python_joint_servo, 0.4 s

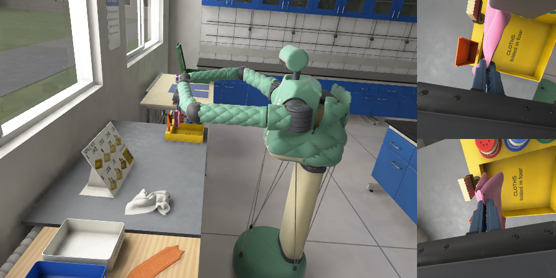R joints 94 73 -97 103 81 -80 -59, 764 -557 254, 17 -9 -98, -99 -1 -17, 4. L joints 84 -11 -85 70 75 -74 -11, 763 -449 254, 17 -30 -94, -98 -1 -18, 4. Torso joints 760. Base. Camera 544 1641 978, -1 -91 -42, -100 -2 8
right.servo_j([1.645, 1.269, -1.700, 1.793, 1.406, -1.399, -1.029])
right.gripper.move(0.004)
left.servo_j([1.458, -0.186, -1.487, 1.217, 1.304, -1.286, -0.185])
left.gripper.move(0.004)
torso.move(0.760)
base.move(0.000, 0.000, 0.000)

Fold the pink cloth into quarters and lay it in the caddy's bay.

right.servo_j([1.644, 1.271, -1.700, 1.794, 1.403, -1.399, -1.028])
right.gripper.move(0.006)
left.servo_j([1.459, -0.187, -1.488, 1.217, 1.303, -1.287, -0.183])
left.gripper.move(0.006)
